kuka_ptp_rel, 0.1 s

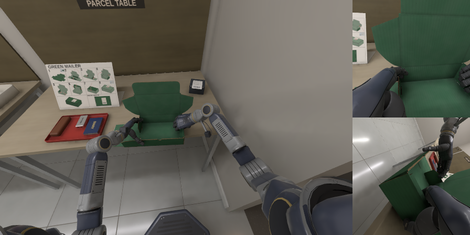R joints 30 42 -51 72 65 -71 -89, 574 -92 850, 42 5 -91, -11 99 1, 17, tips 16 32 123, 21 66 124, 4 62 124, -12 61 121, -27 63 110. L joints 44 14 -41 98 41 -57 13, 542 127 892, 18 -63 -76, -98 -11 -14, 96, tips 13 26 115, 21 -119 116, 3 -121 117, -14 -121 113, -28 -116 94. Torso joints 588. Base. Head -6 47. Camera 113 -9 1449, 68 -8 -73, -11 -99 0

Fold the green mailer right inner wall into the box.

R: PTP_REL {A1 -0.01, A2 0.08, A3 0.06, A4 -0.17, A5 0.09, A6 -0.01, A7 -0.15}
R: GRIP(15.8)
R: SET_thumb({thumb_x -0.2, thumb_y -1.2, thumb_z 0.1})
R: SET_index({index_x 0.0, index_y 0.8, index_z 1.3})
R: SET_middle({middle_x 0.0, middle_y 0.5, middle_z 1.1})
L: PTP_REL {A1 0.21, A2 -0.65, A3 0.08, A4 0.25, A5 0.29, A6 0.78, A7 -0.90}
